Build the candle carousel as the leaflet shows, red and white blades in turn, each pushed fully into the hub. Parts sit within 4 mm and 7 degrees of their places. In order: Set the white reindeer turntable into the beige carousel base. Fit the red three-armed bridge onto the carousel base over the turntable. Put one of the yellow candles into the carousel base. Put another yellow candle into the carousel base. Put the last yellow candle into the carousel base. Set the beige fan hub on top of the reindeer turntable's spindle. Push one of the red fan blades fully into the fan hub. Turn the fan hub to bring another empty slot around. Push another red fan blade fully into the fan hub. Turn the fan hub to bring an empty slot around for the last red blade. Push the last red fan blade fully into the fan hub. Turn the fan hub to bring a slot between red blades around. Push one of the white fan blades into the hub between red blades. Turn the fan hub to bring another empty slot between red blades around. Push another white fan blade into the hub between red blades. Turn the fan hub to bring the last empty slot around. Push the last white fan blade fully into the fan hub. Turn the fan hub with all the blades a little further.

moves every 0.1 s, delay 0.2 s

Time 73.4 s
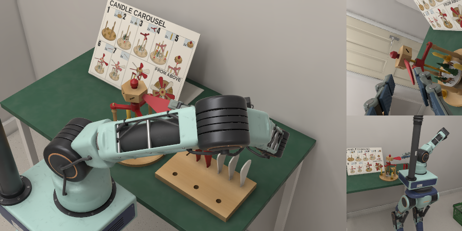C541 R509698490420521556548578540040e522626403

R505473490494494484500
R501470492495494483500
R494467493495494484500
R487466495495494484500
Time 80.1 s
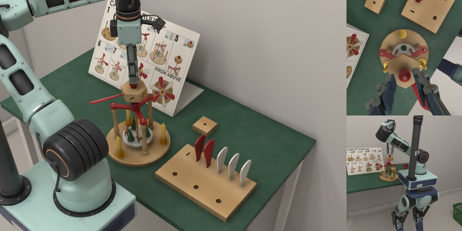C541 R476685516500600500507500400034e395630485

R538483482500486500500e530474503
R543492480499484500500e534476505
R545503480499483500500e534478504
R543514480500483500500e533481504
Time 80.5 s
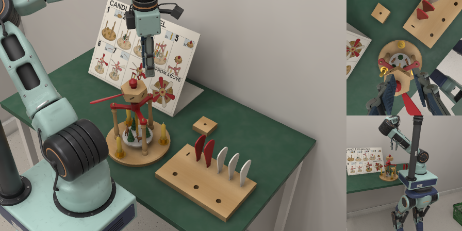C541 R491677509500600500527500404034e407619485

R538525481500483499500e530486504
R534533483500482499500e528490504
R531539484500482499500e528493506
R529540485500483499500e528495507
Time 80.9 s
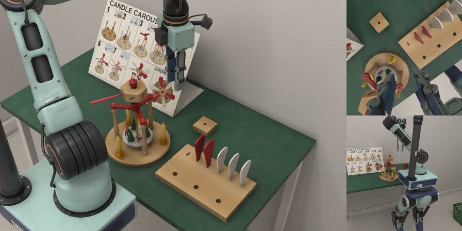C541 R508687500499600500552501414034e422612487

R526543487500483499500e529498508
R522545489500484499500e528501508
R516545491500487499500e523504510
R509541495500492499500e517507511
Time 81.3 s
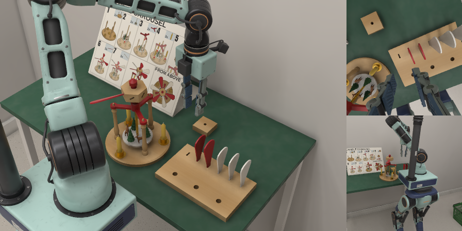C541 R520706494499600500572501430034e436611490

R504534498500496499500e511509510
R501526499
R500514499
hold
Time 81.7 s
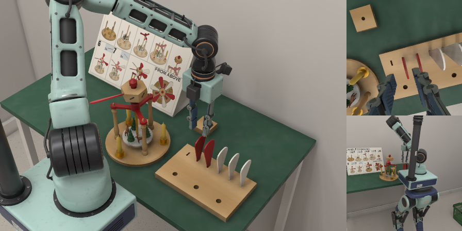C541 R523720493499600500577500437034e443614495

R500500500500500499500
hold
R500502500500500500486
R500510501
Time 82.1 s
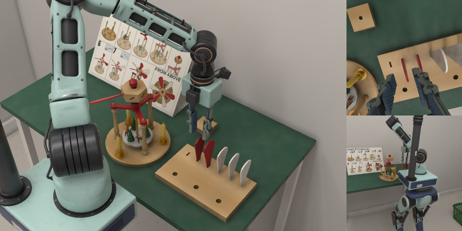C541 R522722493500600500577500437034e443614495

R501519502
R501523501
R500521500
R500513499
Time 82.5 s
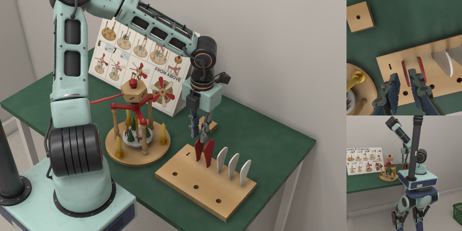C541 R523728494500600500577500437020e445617498

R500504500
hold
hold
R500500500500500500480
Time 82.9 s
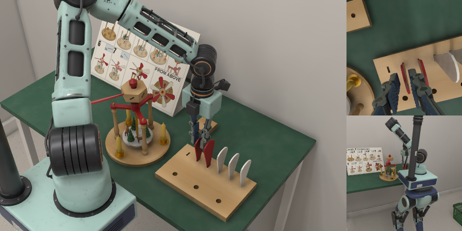C541 R523732493500600500577500437020e446618499

hold
hold
hold
hold
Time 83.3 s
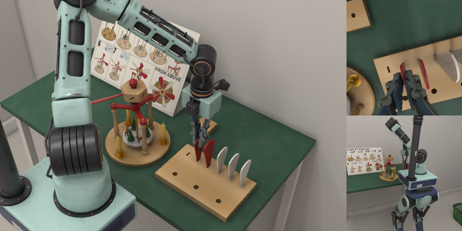C541 R523732493500600500577500437003e446618499

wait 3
R500490500
R500479500
R500467501
R500460500
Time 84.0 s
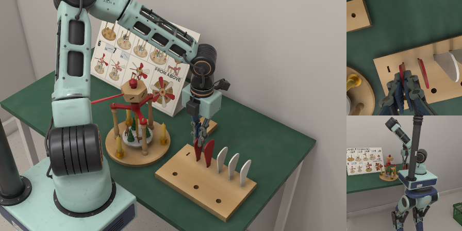C541 R523729493500600500577500437003e445616497

R500453500e487487487
R500453500
R500461500
R501473500
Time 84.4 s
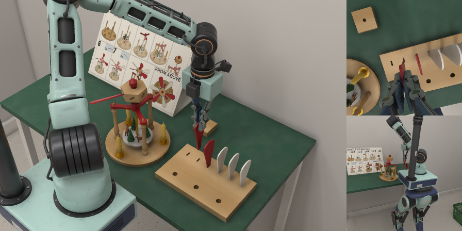C541 R523710493500600500577500437003e439610490

R501486500
hold
hold
hold
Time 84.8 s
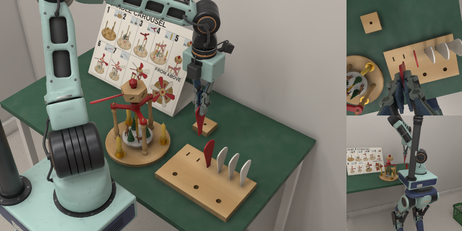C541 R523701493500600500577500436003e438608488

B496500500
B483500500
B467500500
B457500500
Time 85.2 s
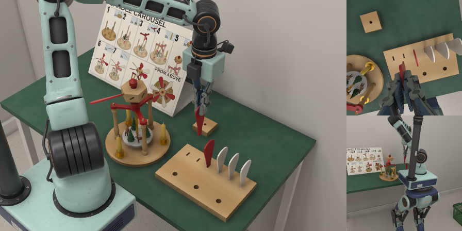C541 R521701492499600499577500436003e436608486

B457500500
B466500500
B483500500
hold
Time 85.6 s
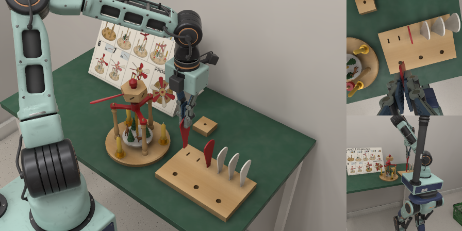C541 R509700477500600500577500437003e425608472

hold
hold
hold
hold
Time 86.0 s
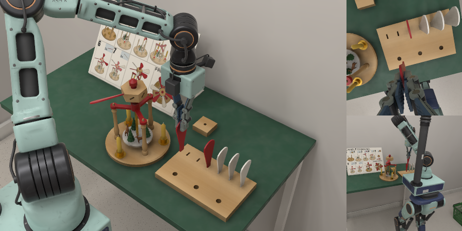C541 R509701477500600500577500436003e424608472

hold
Re502494494
Re506486485
Re508482480
Re509483478
